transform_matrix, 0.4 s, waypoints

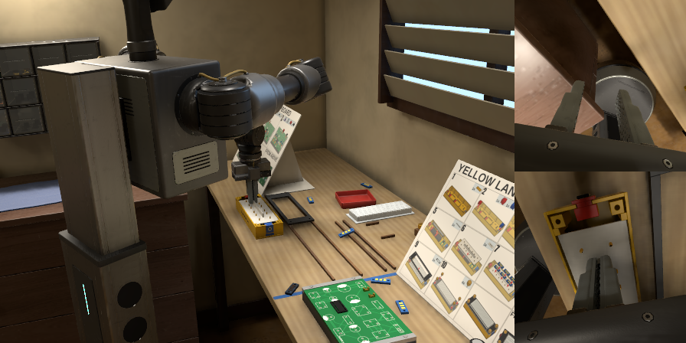R 404 65 821, 0 0 -100, 89 -45 0, 3. L 369 304 881, 0 0 -100, 21 -98 0, 37. Base. Camera -565 -1069 1415, 62 71 -32, 74 -67 -6
right matrix: 0.448 0.894 -0.002 0.404 0.894 -0.448 0.003 0.065 0.002 -0.004 -1.000 0.821; gripper: 0.003
left matrix: 0.978 0.210 0.003 0.369 0.210 -0.978 -0.001 0.304 0.003 0.002 -1.000 0.881; gripper: 0.037
base: 0.000 0.000 0.000

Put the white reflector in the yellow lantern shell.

right matrix: 0.456 0.890 -0.002 0.404 0.890 -0.456 0.003 0.065 0.002 -0.003 -1.000 0.821; gripper: 0.014
